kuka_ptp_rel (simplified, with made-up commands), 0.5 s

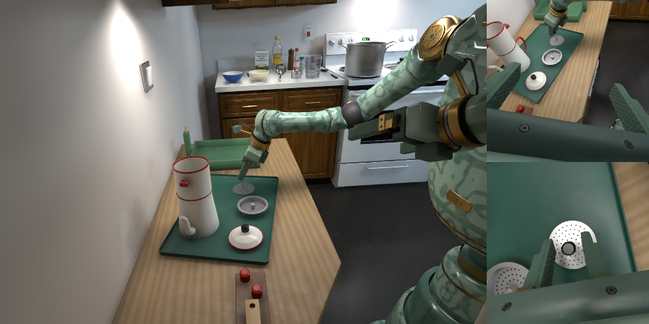R joints 27 37 -17 85 52 -88 -124, 548 -425 870, 43 -16 -89, -34 -94 0, 32. L joints 35 21 -33 143 -154 100 -51, 339 -7 1139, 27 -82 -50, -93 -8 -36, 110. Torso joints 386. Base. Camera 637 428 1350, -10 -89 -45, -99 13 -5

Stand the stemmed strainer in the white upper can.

R: PTP_REL {A1 -0.12, A2 0.00, A3 0.00, A4 0.10, A5 -0.03, A6 0.02, A7 0.07}
R: GRIP(0.5)
